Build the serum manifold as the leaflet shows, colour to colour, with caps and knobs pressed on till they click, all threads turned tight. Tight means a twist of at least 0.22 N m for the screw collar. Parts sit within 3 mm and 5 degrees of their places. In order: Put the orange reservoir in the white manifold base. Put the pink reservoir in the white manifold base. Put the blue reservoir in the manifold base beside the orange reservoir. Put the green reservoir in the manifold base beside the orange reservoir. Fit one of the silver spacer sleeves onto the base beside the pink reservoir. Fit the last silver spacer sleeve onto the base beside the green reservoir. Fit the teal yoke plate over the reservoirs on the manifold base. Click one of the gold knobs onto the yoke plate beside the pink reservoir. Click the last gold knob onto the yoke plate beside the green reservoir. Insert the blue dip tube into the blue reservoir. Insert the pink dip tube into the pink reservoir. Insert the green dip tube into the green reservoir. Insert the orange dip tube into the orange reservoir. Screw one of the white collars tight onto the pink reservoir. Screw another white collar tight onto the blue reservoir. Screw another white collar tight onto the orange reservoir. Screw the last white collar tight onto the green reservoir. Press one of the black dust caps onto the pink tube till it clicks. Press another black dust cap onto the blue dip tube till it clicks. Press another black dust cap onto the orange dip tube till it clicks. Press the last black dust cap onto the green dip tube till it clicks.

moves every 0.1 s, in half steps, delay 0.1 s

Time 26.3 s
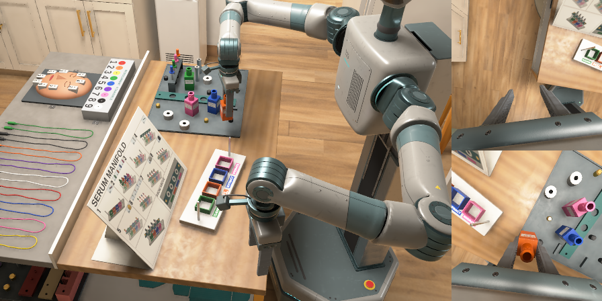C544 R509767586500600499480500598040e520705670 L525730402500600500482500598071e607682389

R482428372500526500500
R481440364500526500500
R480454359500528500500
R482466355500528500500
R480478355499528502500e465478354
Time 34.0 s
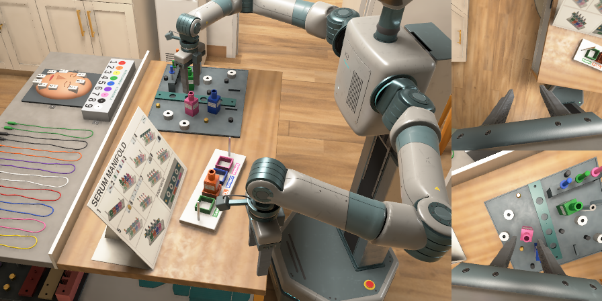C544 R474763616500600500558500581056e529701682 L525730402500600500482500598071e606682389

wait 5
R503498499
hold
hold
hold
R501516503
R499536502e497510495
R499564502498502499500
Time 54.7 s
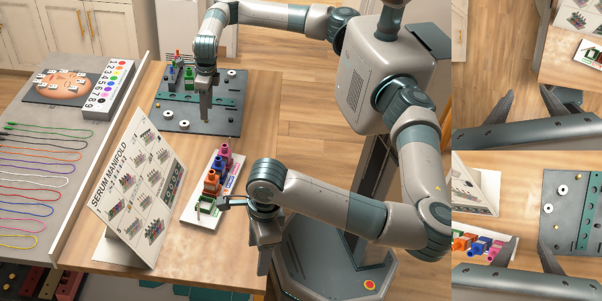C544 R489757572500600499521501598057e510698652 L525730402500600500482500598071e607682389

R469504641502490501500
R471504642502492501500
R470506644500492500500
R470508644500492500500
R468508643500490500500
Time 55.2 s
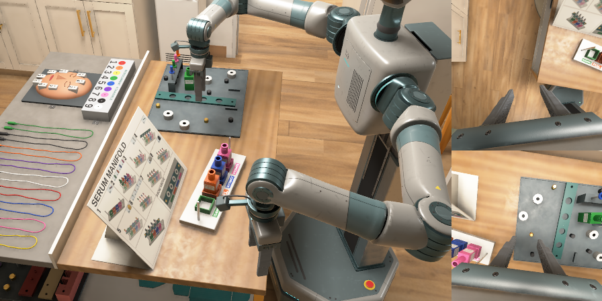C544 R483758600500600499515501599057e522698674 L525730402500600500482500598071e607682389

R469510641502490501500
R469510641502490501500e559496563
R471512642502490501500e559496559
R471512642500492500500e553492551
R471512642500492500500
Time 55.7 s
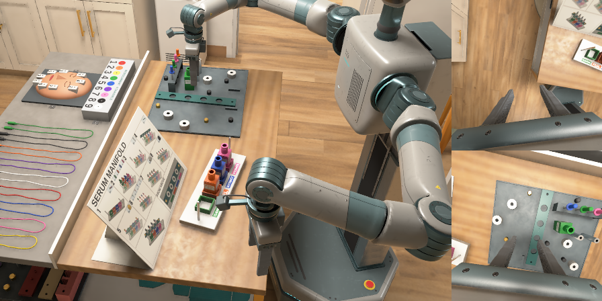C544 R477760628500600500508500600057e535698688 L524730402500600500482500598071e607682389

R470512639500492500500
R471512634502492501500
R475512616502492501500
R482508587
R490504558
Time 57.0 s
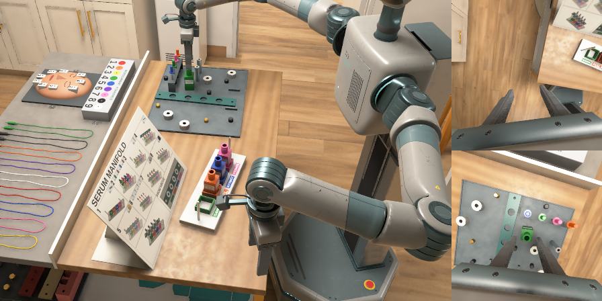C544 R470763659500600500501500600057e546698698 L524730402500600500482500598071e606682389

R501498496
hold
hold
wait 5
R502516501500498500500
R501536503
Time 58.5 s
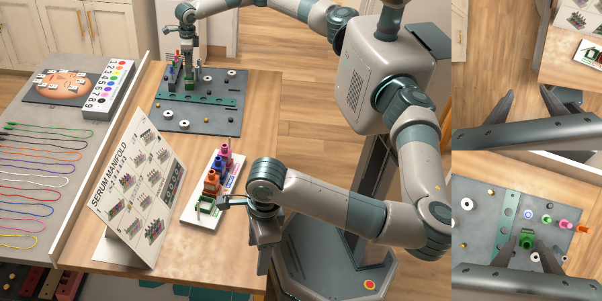C544 R470775659501600500501500600057e546702697 L524730402500600500482500598071e606682389

R502536501
hold
R502510501500500500478
hold
R502498501
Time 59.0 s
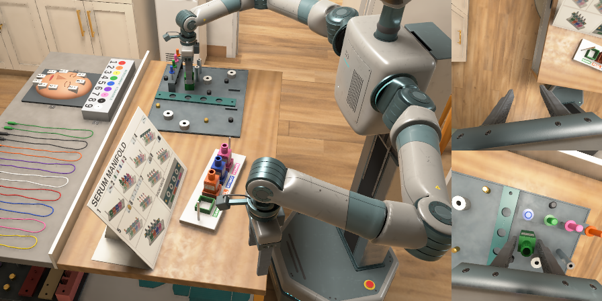C544 R470783659500600500501500600041e546704697 L525730402500600500482500598071e606682389

hold
hold
R502496501500500500494
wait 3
R504482487
R506466468
R510448436499504502500e481482488
R514438406500506500500
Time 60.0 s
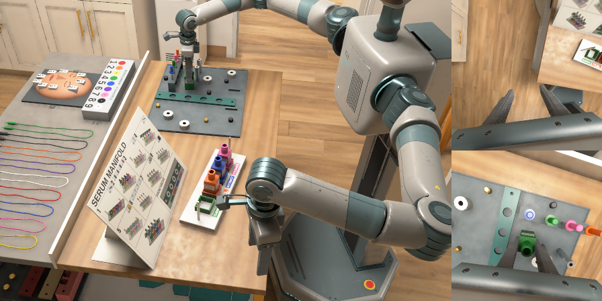C544 R470781658500600500501500600040e546704697 L524730402500600500482500598071e606682389

R517436382500506500500
R519440370500506500500
R520446366500508500500
R521450364
R521452364498508499500
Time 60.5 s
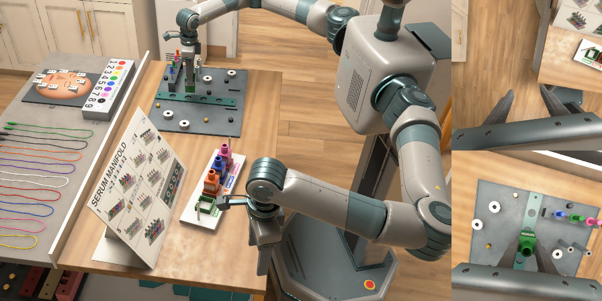C544 R472769636499600500505500600040e538701691 L524730402500600500482500598071e606682389

R522456362498508499500
R522458362498508499500e432490423
R522460360500508500500e429486414
R520462359500508500500e429482408
R522464360500508500500e433488403
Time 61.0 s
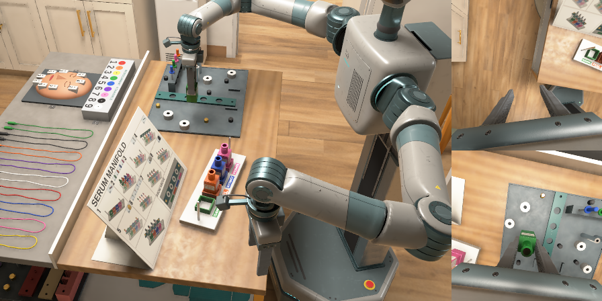C544 R476761608499600500510500599040e525699678 L524730402500600500482500598071e607682389

R520466359500508500500e436488399
R520466359498508499500
R522470360498508499500
R523470358
R523472358500508500500
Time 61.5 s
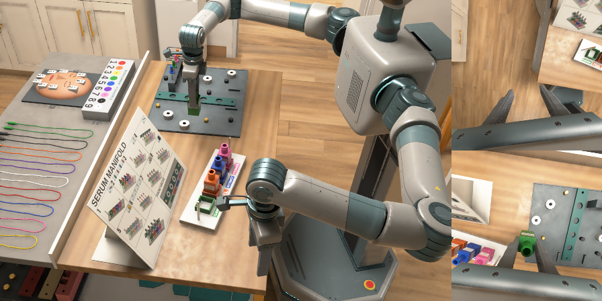C544 R479754580500600500516500599040e512696658 L525730402500600500482500598071e607682389

R521474358500508500500
R521474358499508502500
R520476359497508501500
R522480360497508501500
R522482360498508499500
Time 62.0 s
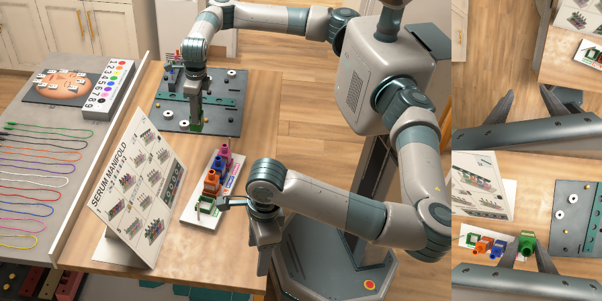C544 R483749551500600501521499598040e504694633 L525730402500600500482500598071e607682389

R521486358500508500500
R521488358499508502500
R522494356499508502500
R523498358499508502500
R523506358497506501500
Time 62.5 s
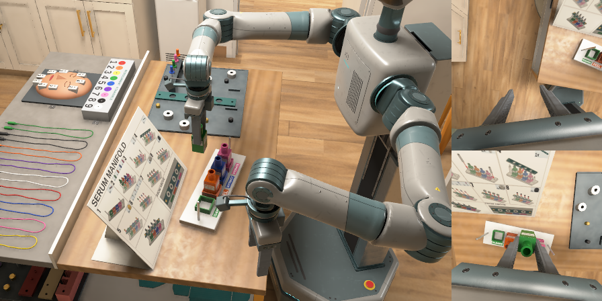C544 R486747523500600501527499596040e501691605 L524730402500600500482500598071e607682389

R522516362497506501500
R519540371497506501500
R517564388499506502500
R512592424
R507606458
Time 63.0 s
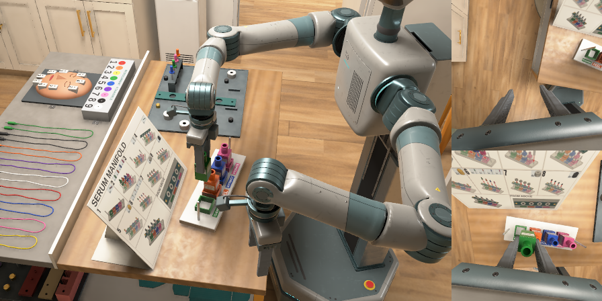C544 R490752496500600501531499595040e506693579 L525730402500600500482500598071e606682389

R502596486497502501500
R503572499
R503540503
hold
hold
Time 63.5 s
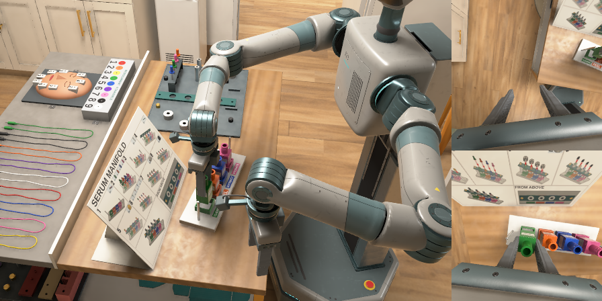C544 R490769490500600500533500595040e508702573 L524730402500600500482500598071e606682389

R501500503
hold
R501498503
hold
hold
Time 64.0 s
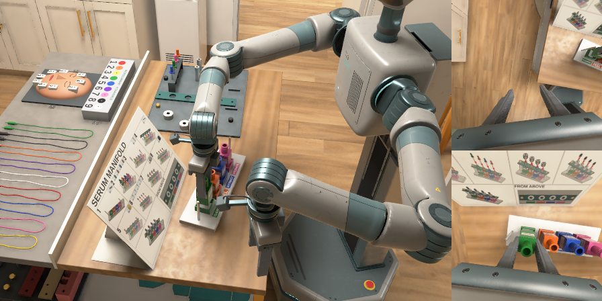C544 R490770490500600500533500595040e508703574 L525730402500600500482500598071e606682389

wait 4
R503498505
hold
hold
R501496504
hold
hold
R503508505
R503518505
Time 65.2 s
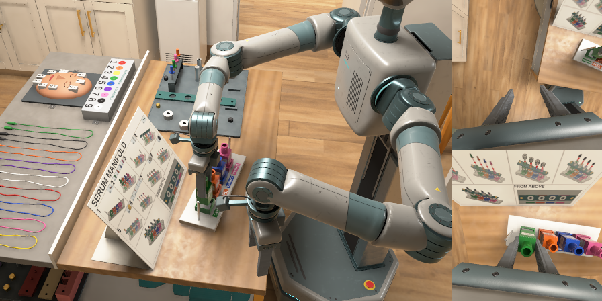C544 R490770490500600500533500595040e508703574 L525730402500600500482500598071e606682389

R503524505
R501522504
R501524503
R501528503
R503528503
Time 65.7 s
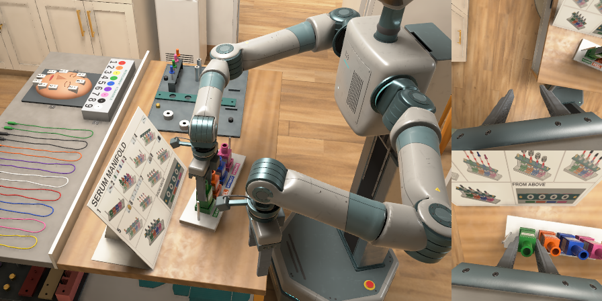C544 R490775490500600500533500595040e508705574 L525730402500600500482500598071e606682389

R501524503
R501516503
hold
hold
hold
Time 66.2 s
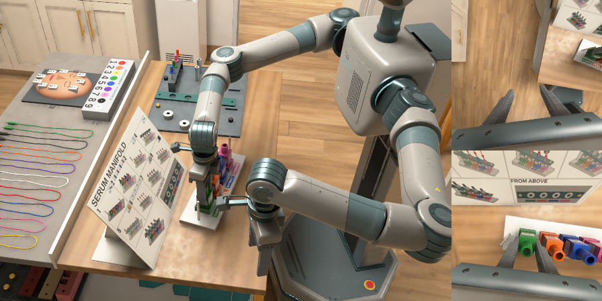C544 R490779491500600500533500595040e509708574 L525730402500600500482500598071e606682389

hold
R501498503498500499511 L501498503
hold
hold
hold
R503494503
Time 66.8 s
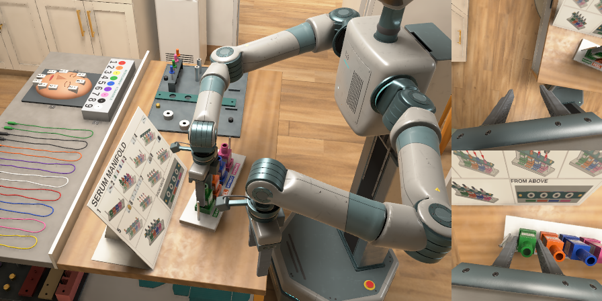C544 R490779491500600500533500595051e509708574 L524730402500600500482500598071e606682389

R503476503
R503450505
R501416517
R499390535
R497390568
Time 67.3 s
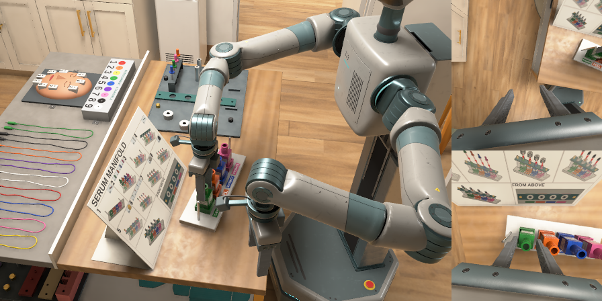C544 R490771491500600500532500595051e508704575 L524730402500600500482500598071e606682389

R494404597
R491428625500502500500
R490448640
R492464649
R493476651503502499485
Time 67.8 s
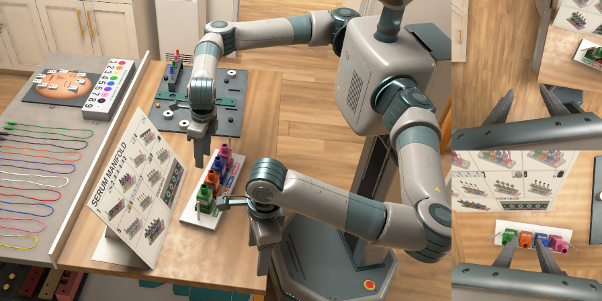C544 R489755512499600499533501594051e503695594 L524730402500600500482500598071e606682389

R492486653503504499500
R492492655
R490498654
R490500654501502498500
R490504654
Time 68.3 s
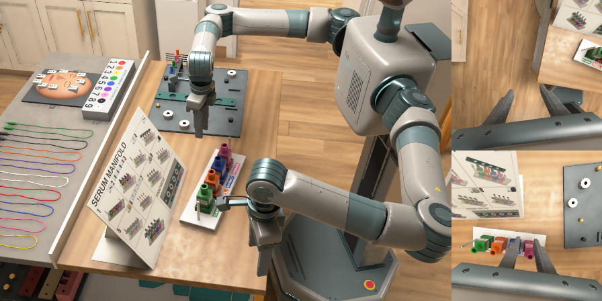C544 R487753542499600499535501594036e502694623 L525730402500600500482500598071e607682389

R491506653501504498500
R492508653
R492510653
R491512653500502500500
R491514653
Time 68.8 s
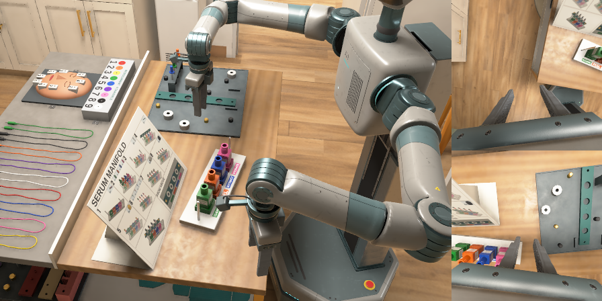C544 R485754572500600499536501593036e509696650 L525730402500600500482500598071e607682389

R491516653500502500500
R491516653502502501500
R491518653502504501500
R491518651
R491520651e577500592
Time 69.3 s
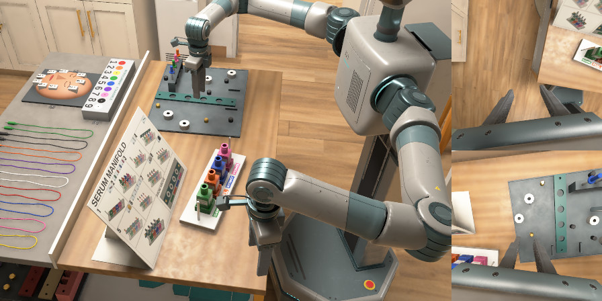C544 R482758601499600499538501592036e522698674 L525730402500600500482500598071e607682389

R491520651500502500500
R491522651
R491524651500504500500
R491524651
R489524650
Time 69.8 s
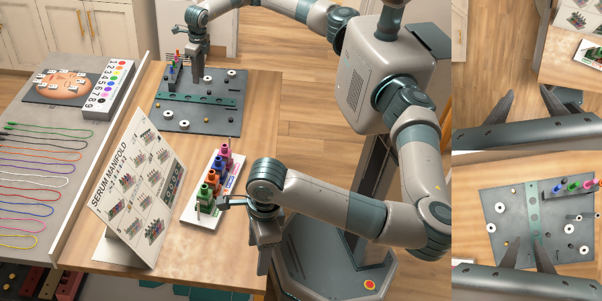C544 R481762631500600499540501592036e539698692 L525730402500600500482500598071e607682389

R489524650502502501500
R492526649502502501500
R491524644
R492524636502502501500
R494520609502502501500
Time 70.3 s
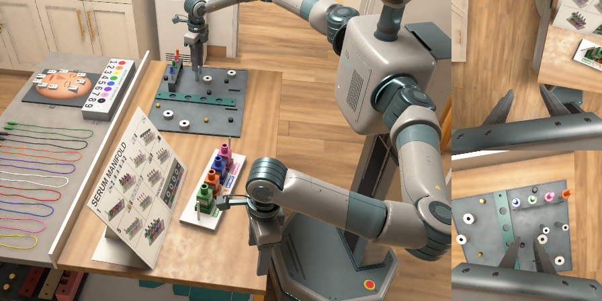C544 R478768660500600499541501591036e552699702 L525730402500600500482500598071e607682389

R495514580
R500508546
hold
hold
hold
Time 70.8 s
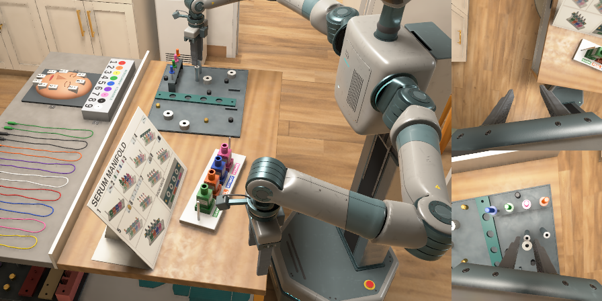C544 R478770673500600499542501591036e557699705 L524730402500600500482500598071e606682389

R502498501
hold
hold
hold
R503498497
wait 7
R499516502500502500500
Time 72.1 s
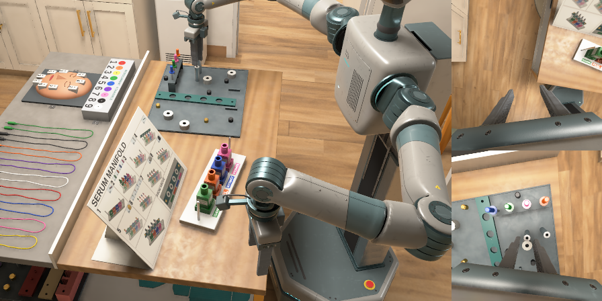C544 R478770673500600500542500591036e557699705 L524730402500600500482500598071e606682389

R497536501e493502496
R497550501
R499554502
R500548500
R502540501
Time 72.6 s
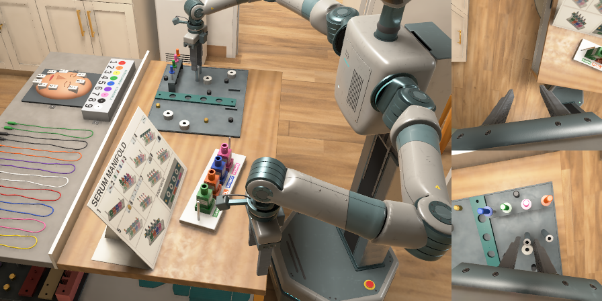C544 R477777673500600500542500591036e556699704 L524730402500600500482500598071e606682389

R502524501
R504512501500500500479
R502502501
hold
R502496501
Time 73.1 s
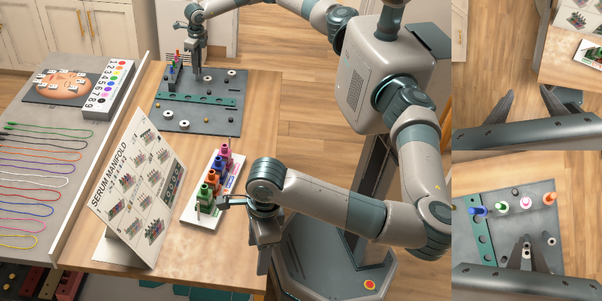C544 R477782673500600500542500591018e556701704 L524730402500600500482500598071e606682389

hold
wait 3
R503476499
R504452495
R509428471
R518418445
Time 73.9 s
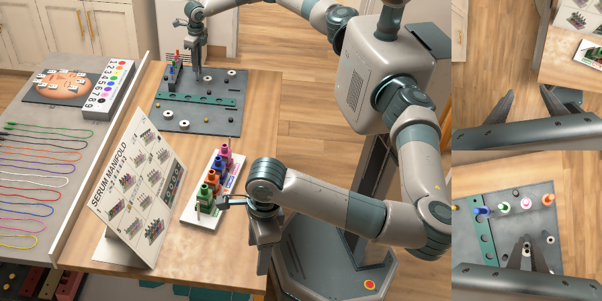C544 R477778673500600500542500591018e556700704 L524730402500600500482500598071e606682389

R528424408
R536440383
R539456367
R542466362
R542470358e448498466
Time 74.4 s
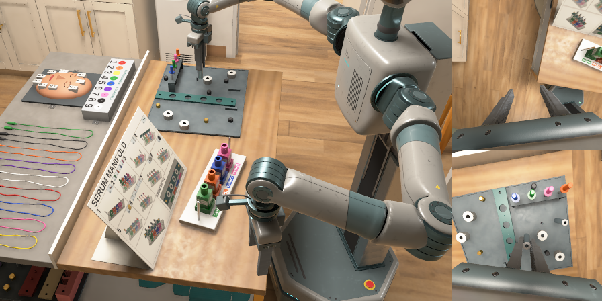C544 R482766654500600500542500591018e554698703 L525730402500600500482500598071e606682389

R544472359e441494460
R544474359
R544476359
R544478359
R544480359
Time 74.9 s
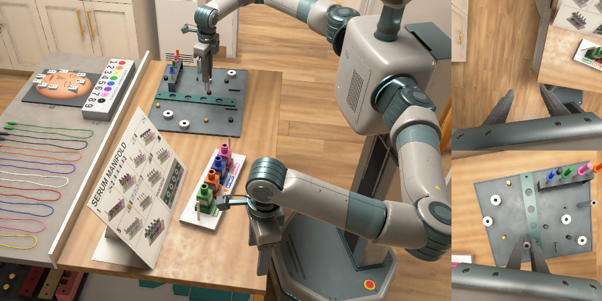C544 R490761625500600500542500591018e542697695 L525730402500600500482500598071e606682389

R544480359
R544480359
R542480358
R542480358e418494396
R542482358
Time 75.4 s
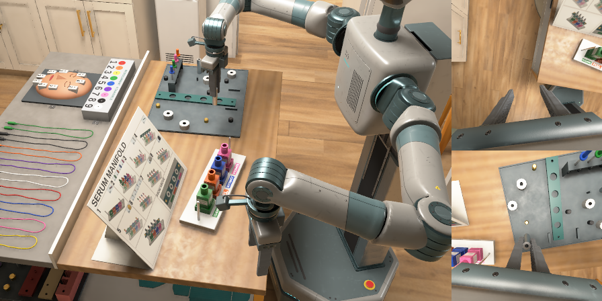C544 R498757597500600500542500591018e526698679 L524730402500600500482500598071e606682389

R544482359
R544482359
R544482359499500502500
R542484364
R541486373
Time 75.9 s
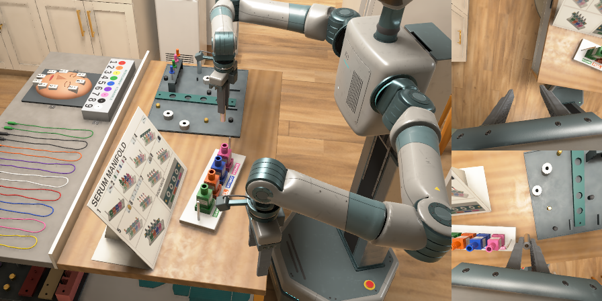C544 R505754571500600500542500591018e511697655 L524730402500600500482500598071e606682389

R533490397
R524492426
R515494461
R507496483
hold
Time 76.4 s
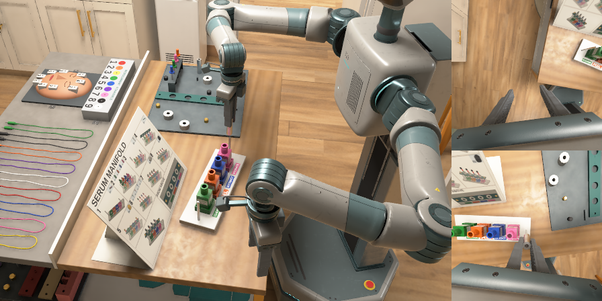C544 R511752551499600500542500591018e504696635 L525730402500600500482500598071e606682389

R502498501
hold
hold
hold
hold
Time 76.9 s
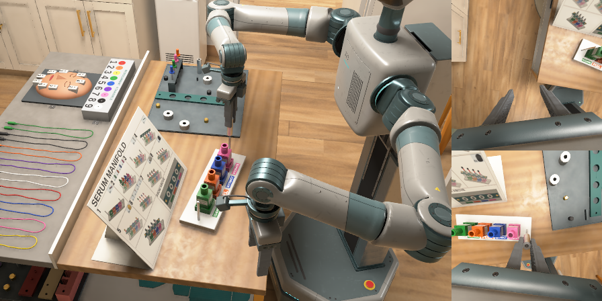C544 R511752550499600500542500591018e504696634 L525730402500600500482500598071e606682389

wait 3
R501498504
hold
hold
R503510505499500497500
R503522503499500496500
R503528503
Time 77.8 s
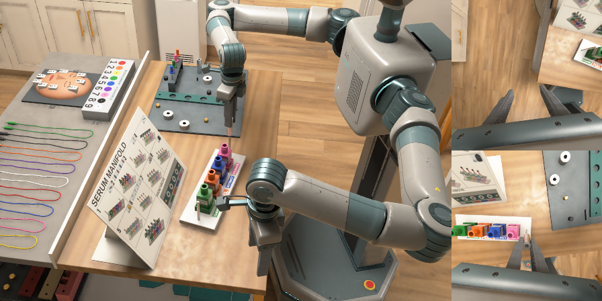C544 R511753551500600500542500591018e504696635 L525730402500600500482500598071e606682389

R501528503
R501536503e502520501
R501550503e503526505
R503568503
R503582503
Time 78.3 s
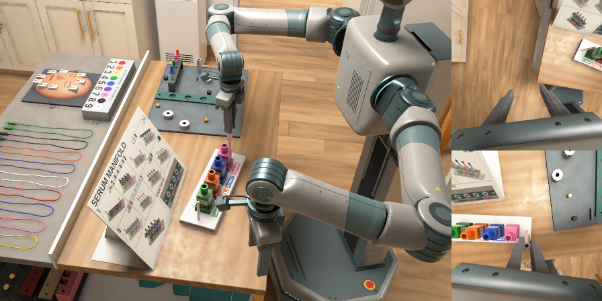C544 R511761551501600500542500591018e504700635 L525730402500600500482500598071e607682389

R501586503
R501582503
R501566503
R501546504
hold
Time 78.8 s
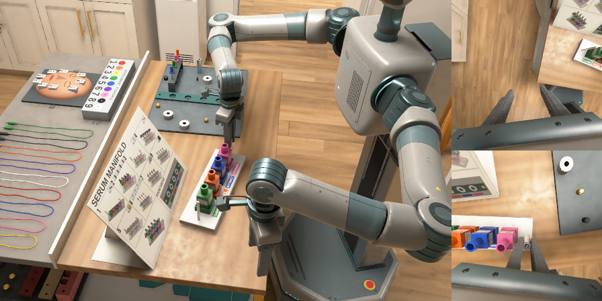C544 R511776551501600500542499591018e506710636 L525730402500600500482500598071e607682389

R501510503
hold
hold
R501500503500500500512
hold
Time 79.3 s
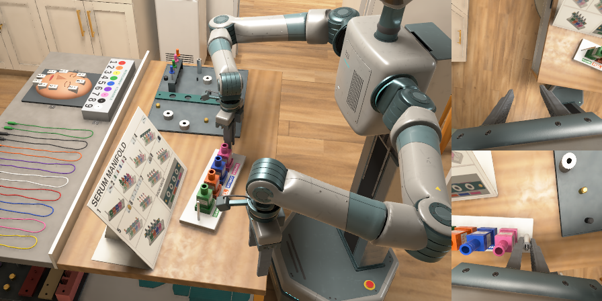C544 R511779551501600500542500591019e506712636 L525730402500600500482500598071e607682389

hold
hold
R503494503
R501476503
R501454504
R498422512
